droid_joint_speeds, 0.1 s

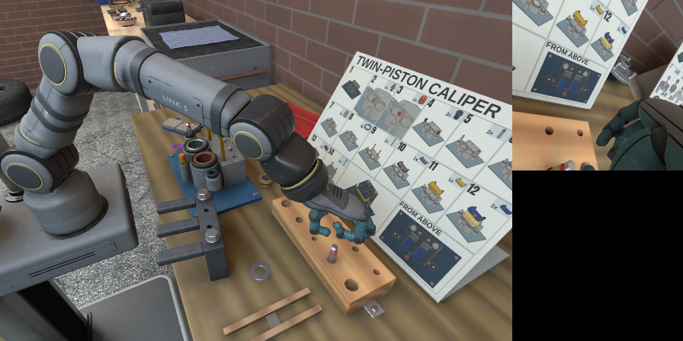R joints 29 35 -27 72 27 38 -17, 479 -417 100, 3 -3 -100, 72 -70 5, 14, tips 14 21 90, 14 58 92, 5 36 62. Torso joints 453. Base. Camera 252 -620 457, 33 72 -62, 90 -44 -3

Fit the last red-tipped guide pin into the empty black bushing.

[-0.01, 0.04, 0.05, 0.16, 0.04, -0.21, -0.05, 0.82, 0.000, 0.000, 0.000, 0.000, 0.000, 0.000, 0.000, 0.000, 0.000, 0.000, 0.000, 0.000, 0.00]
